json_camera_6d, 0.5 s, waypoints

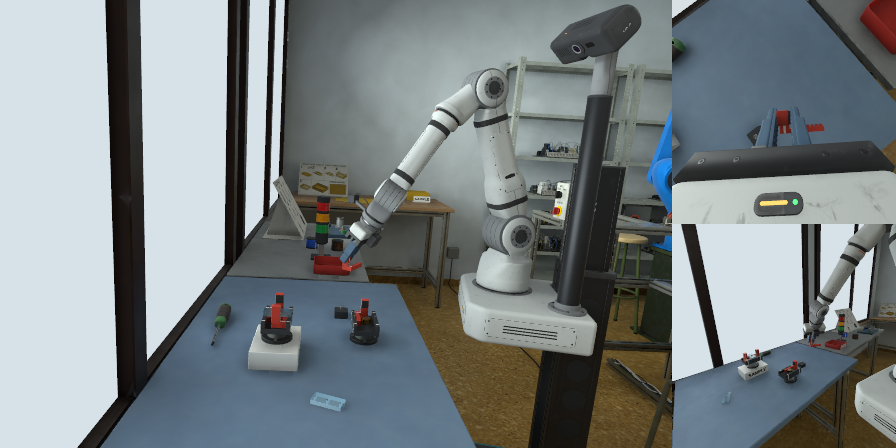R 31 94 1286, -50 75 42, 52 -13 84, 15. Base. Camera 469, 6 -98 -18
{"arm": {"position": [0.031, 0.094, 1.286], "rotation": [-0.690, -0.645, 0.329, 0.522, -0.127, 0.844], "gripper": 0.015}, "base": [0.000, 0.000, 0.000]}

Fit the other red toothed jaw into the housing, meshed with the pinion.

{"arm": {"position": [0.059, 0.053, 1.139], "rotation": [-0.793, -0.604, 0.079, 0.221, -0.165, 0.961], "gripper": 0.000}, "base": [0.000, 0.000, 0.000]}
